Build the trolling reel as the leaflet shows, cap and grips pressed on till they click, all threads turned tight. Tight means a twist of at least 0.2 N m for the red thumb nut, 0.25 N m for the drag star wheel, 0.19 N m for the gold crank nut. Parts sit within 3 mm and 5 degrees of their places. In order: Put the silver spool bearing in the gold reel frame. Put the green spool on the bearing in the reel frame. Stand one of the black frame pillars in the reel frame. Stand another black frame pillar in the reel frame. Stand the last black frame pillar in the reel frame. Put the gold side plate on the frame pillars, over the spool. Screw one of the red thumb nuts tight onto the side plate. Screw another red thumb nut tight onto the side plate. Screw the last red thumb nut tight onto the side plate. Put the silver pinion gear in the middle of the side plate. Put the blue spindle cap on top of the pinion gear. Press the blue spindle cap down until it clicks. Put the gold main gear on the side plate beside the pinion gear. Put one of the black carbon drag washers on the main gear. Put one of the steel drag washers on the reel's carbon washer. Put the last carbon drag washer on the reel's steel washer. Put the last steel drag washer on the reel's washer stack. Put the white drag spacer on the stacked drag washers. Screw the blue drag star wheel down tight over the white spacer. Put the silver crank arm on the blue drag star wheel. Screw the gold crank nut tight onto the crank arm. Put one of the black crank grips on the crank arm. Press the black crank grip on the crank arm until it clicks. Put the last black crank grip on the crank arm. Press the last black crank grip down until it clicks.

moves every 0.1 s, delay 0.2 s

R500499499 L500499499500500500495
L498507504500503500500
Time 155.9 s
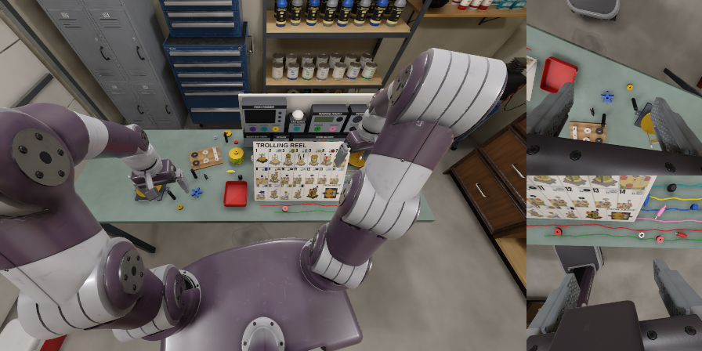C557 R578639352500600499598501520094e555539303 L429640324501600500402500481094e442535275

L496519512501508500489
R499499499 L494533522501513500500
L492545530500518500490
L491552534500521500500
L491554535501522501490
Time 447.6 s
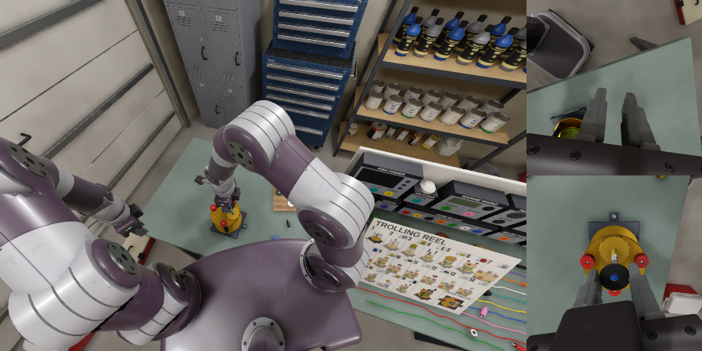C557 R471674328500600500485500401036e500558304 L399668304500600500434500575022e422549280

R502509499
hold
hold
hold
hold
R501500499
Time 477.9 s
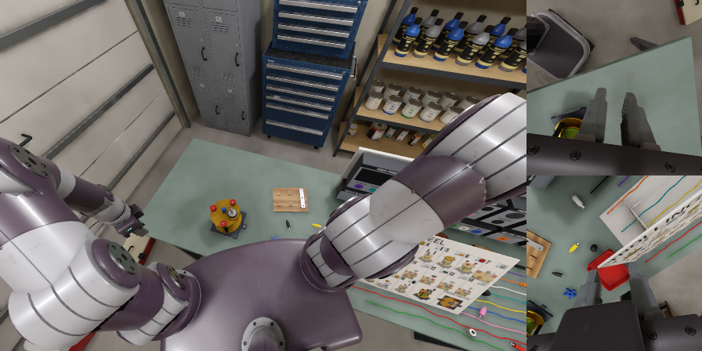C557 R597655301499600501569502428036e561541283 L399669304500600500434500575022e421550281

R526534452498490499500
R523539455498491499500
R519537460499492499500
R515530468499494499500
R509519479499496499500
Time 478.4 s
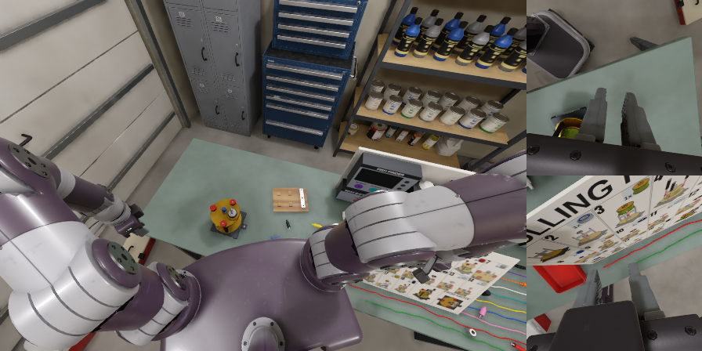C557 R611671276499600501582501442036e579549275 L399669304500600500434500575022e421550281

R503508490
hold
R499499500499500499500
hold
hold
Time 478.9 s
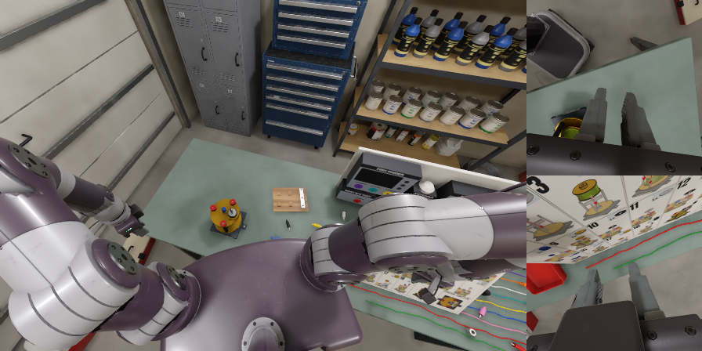C557 R614678269500600500584501446036e587556269 L399669304500600500434500575022e421550281

B496498500
B486492500
B473484500
B462478500
B456475500
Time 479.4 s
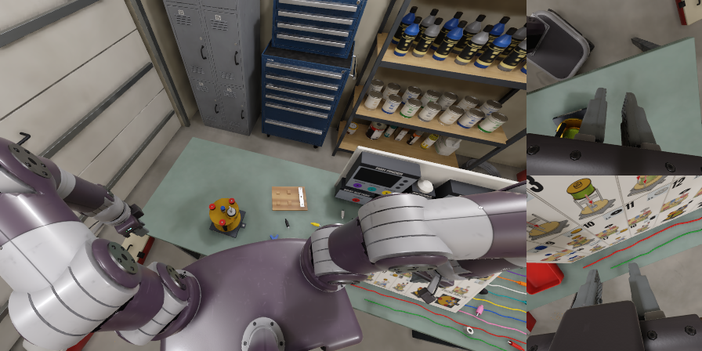C557 R615677268500600499584499446036e588556268 L400670303500600499434501575022e422550280

B456475499
B463479499
B476486500
hold
hold
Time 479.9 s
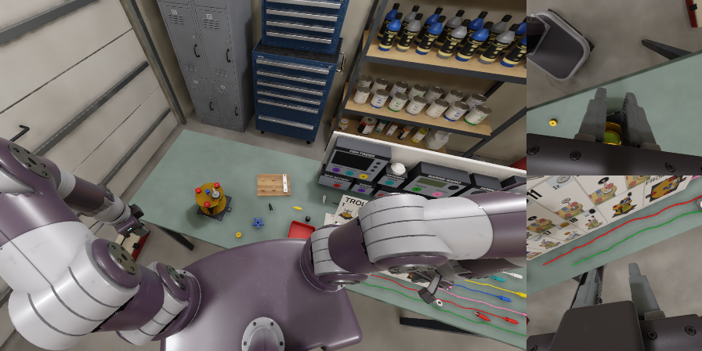C557 R613678270499600501584501446036e584556273 L398668305499600501434499575022e418550285

hold
hold
hold
hold
hold
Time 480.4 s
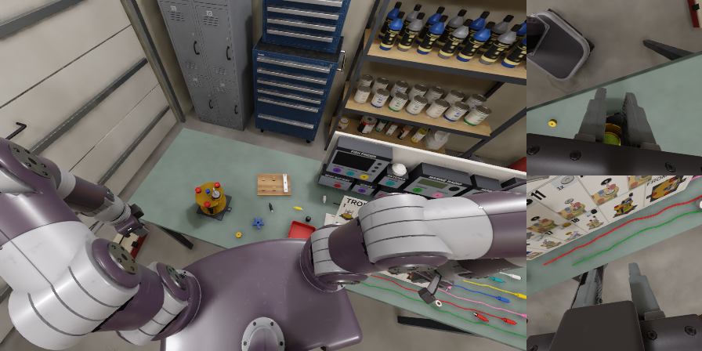C557 R614677268500600500584500446036e588556268 L400669303500600500434500575022e422550279

hold
hold
R508506497500497500500
R521514491500494500500
R533523486500492500500
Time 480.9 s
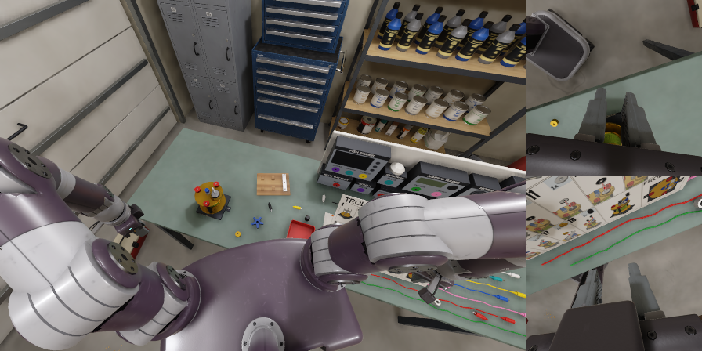C557 R614678268500600500585500447036e587556269 L399669304500600500434500575022e421550280

R542529483500489499500
R545531482500488499500
R546531482499488499500
R546531482499487499500
R545532481499487499500
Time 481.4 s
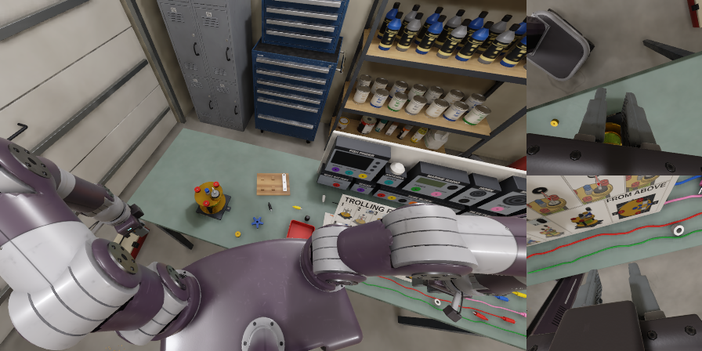C557 R634692260499600501593501463036e600571264 L399669304500600500434500575022e421550281

R545532481500488499500
R543531482500488499500
R532528487499491498500
R520523492499494498500
R509512497
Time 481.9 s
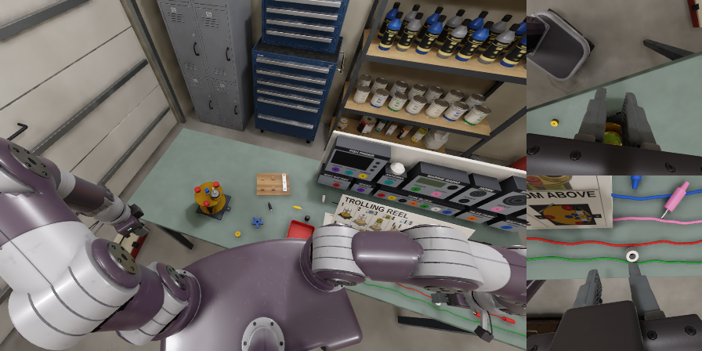C557 R657709250499600500599501485036e613596258 L399669304500600500434500575022e421550281

R502503499
R500499500
hold
hold
hold
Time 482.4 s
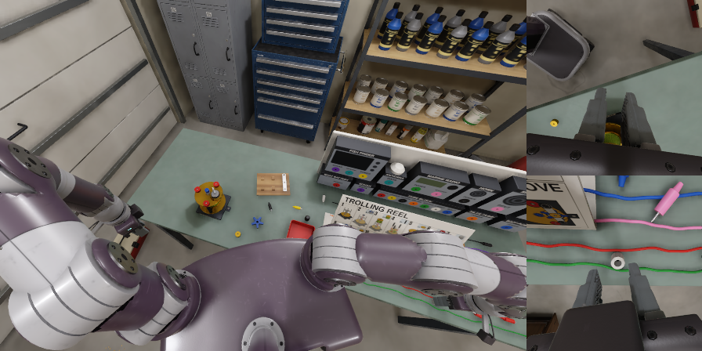C557 R661714249500600500599500488036e615605257 L399669304500600500434500575022e421550281

R498499501
hold
hold
hold
R500497500500489500500
